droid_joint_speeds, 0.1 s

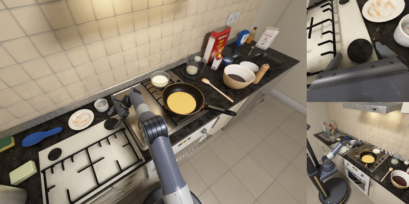R joints 5 63 41 49 87 74, 679 110 41, -4 76 -65, 100 4 -1, 106. Torso joints 467. Base. Camera 143 89 792, 56 -29 -78, -47 -88 -1

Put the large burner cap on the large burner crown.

[-0.12, 0.05, 0.09, 0.03, -0.18, -0.03, 0.03, -0.001, 0.000, 0.000, 0.00]
